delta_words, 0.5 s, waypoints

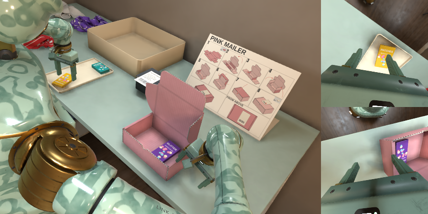R 162 669 526, -24 94 24, -68 -34 65, 94. L -348 660 1000, -1 100 0, -91 -1 42, 69. Base. Camera 733, 6 62 78, 99 -10 0

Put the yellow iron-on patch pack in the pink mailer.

R down 8 near 1 tipnear 2 tipright 1 close 1 L left 37 down 6 away 33 ccw 1 tipleft 1 B500500500
